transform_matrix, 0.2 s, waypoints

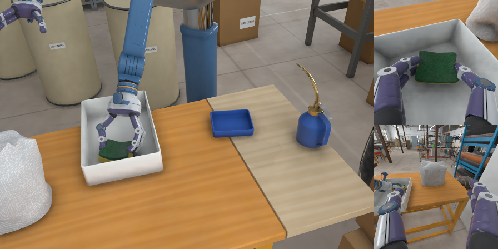R 630 -234 1125, 84 51 -18, 53 -84 9, 126, tips 0 -75 146, 12 74 147, -12 74 147. L 742 182 902, 75 24 -62, 30 -95 0, 67, tips 0 44 146, 12 -38 147, -12 -42 147. Camera 1258 711 1537, -67 -40 -63, -48 88 -5
right matrix: 0.105 0.530 0.842 0.630 0.170 -0.843 0.509 -0.234 0.980 0.090 -0.179 1.125; gripper: 0.126; thumb: 0.000 -0.075 0.146; index: 0.012 0.074 0.147; middle: -0.012 0.074 0.147
left matrix: 0.589 0.304 0.749 0.742 0.188 -0.953 0.239 0.182 0.786 0.000 -0.618 0.902; gripper: 0.067; thumb: 0.000 0.044 0.146; index: 0.012 -0.038 0.147; middle: -0.012 -0.042 0.147

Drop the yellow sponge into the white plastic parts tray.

right matrix: 0.106 0.531 0.841 0.629 0.170 -0.843 0.511 -0.233 0.980 0.089 -0.180 1.124
left matrix: 0.589 0.305 0.748 0.742 0.188 -0.952 0.240 0.183 0.786 -0.001 -0.619 0.902; gripper: 0.071; thumb: 0.000 0.048 0.146; index: 0.012 -0.045 0.147; middle: -0.012 -0.046 0.147
